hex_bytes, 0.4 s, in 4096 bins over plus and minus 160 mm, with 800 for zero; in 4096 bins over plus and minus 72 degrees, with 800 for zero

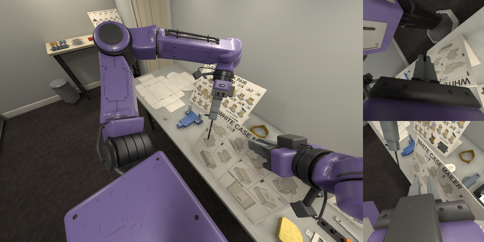R 220 316 162, -11 71 69, 99 0 16, 20. L 117 341 290, -17 79 -59, 21 61 76, 4. Base. Head 52 52. Camera 673, 0 79 62, 100 0 0

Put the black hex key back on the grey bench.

800800800800800800C874A669A7A48916C86ABFFF800800800800800
